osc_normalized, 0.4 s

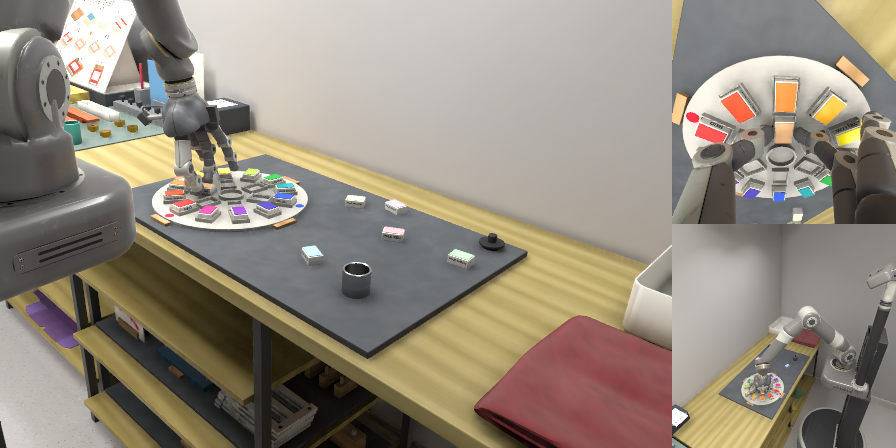R 535 268 49, 12 -12 -99, 90 44 6, 25, tips 0 -25 175, 30 108 171, 0 23 178, -30 95 176. Base. Camera -212 -668 492, 72 56 -41, 63 -78 4

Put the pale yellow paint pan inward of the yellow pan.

[0.060, -0.081, 0.148, 0.000, 0.000, 0.000, 0.48, 0.000, -0.038, 0.001, 0.000, 0.068, -0.047, 0.000, 0.040, 0.001, 0.000, 0.110, -0.062, 0.000, 0.000, 0.000]
